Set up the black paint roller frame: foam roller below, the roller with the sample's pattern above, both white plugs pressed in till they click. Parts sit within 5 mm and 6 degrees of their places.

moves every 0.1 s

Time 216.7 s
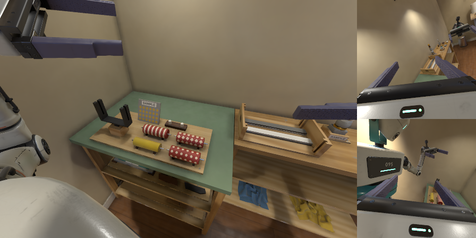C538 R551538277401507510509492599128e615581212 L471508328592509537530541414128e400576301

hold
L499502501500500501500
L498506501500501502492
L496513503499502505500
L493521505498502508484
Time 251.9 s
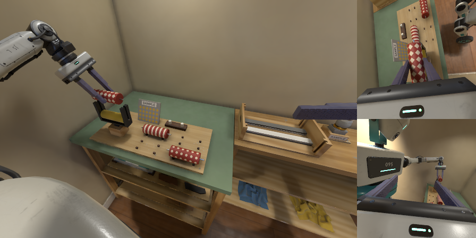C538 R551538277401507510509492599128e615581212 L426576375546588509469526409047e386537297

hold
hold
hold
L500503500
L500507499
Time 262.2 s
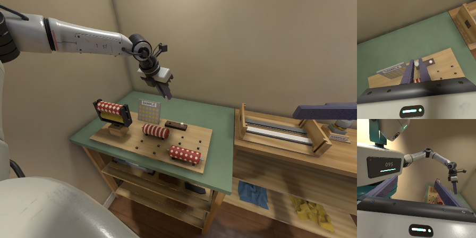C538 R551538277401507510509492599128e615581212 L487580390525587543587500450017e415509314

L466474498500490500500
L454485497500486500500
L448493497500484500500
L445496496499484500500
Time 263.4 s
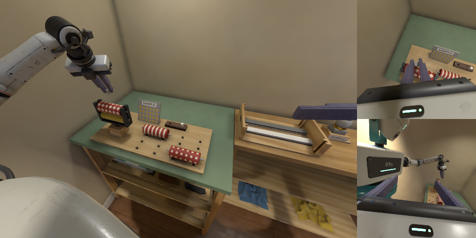C538 R551538277401507510509492599128e615581212 L423571385494586550599498514017e386547297

L455502494499486502500
L464503496500489502500
L478507498500493501500
L489510499
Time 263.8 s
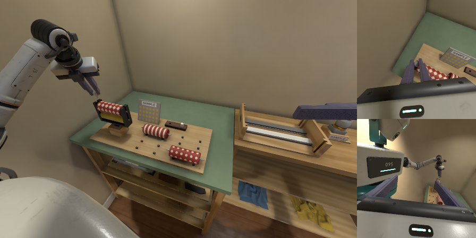C538 R551538277401507510509492599128e615581212 L407574383486587548595499530017e387558297

L496507500
hold
hold
hold
L499502500
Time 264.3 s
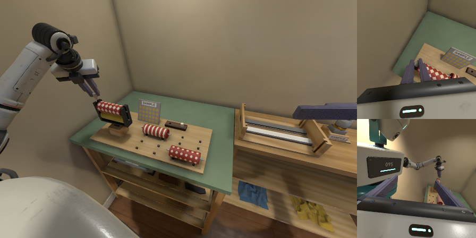C538 R551538277401507510509492599128e615581212 L407575383485587548595499530017e387560296

L499504499
L499505499
L500505500
L500505500
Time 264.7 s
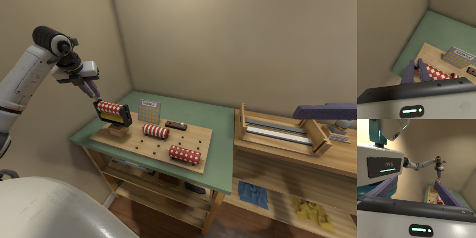C538 R551538277401507510509492599128e615581212 L406577382486587548595499530017e388562296

L500506500
L500505500
L500504500
hold
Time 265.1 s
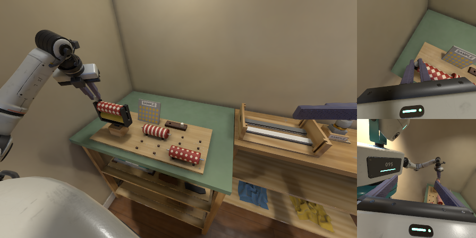C538 R551538277401507510509492599128e615581212 L406579382485587548595499530017e388563295

hold
hold
L500505500
L500509500
L500512500
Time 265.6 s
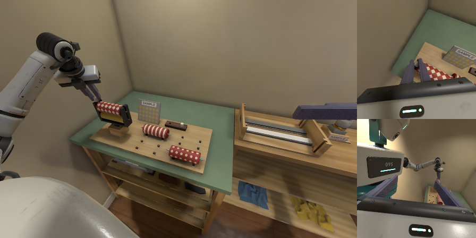C538 R551538277401507510509492599128e615581212 L406580383485586548595499530017e388565295

L501516500
L502519499
L502521499
L502522499
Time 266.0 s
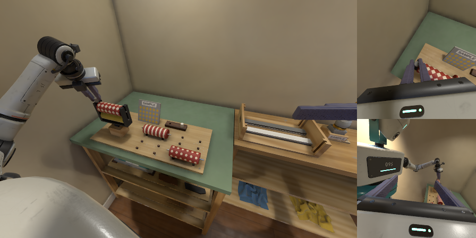C538 R551538277401507510509492599128e615581213 L406581384484584551595499531017e388567295

L503520499
L503514499
L503507498
L503501498
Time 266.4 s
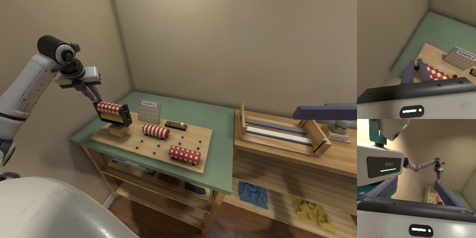C538 R551538277401507510509492599128e615581213 L406581383484585550595499531017e388566295

L502496499
L501495500
hold
hold
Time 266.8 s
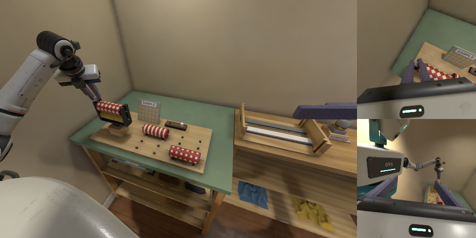C538 R551538277401507510509492599128e615581212 L406579383485587548595500530017e388563295

hold
hold
L500501499
L500503499500500500518
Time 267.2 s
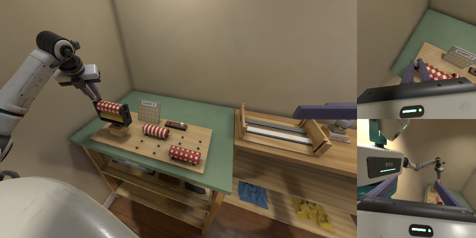C538 R551538277401507510509492599128e615581212 L406580383485587548595500530017e388564295

hold
hold
hold
hold
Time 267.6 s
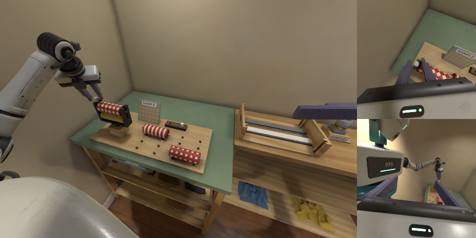C538 R551538277401507510509492599128e615581212 L406580383485586548595500530035e388564295

hold
L500500500
L501495499
L503489497
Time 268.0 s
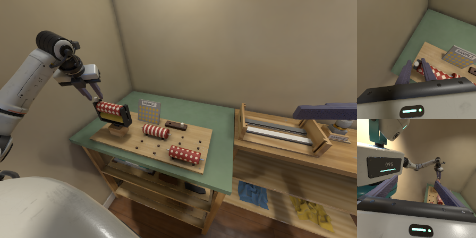C538 R551538277401507510509492599128e615581212 L407578382485587548595500530035e388563295

L512485494500503500500
L523485492499507500500
L536491492499512500500
L546499492500515500500
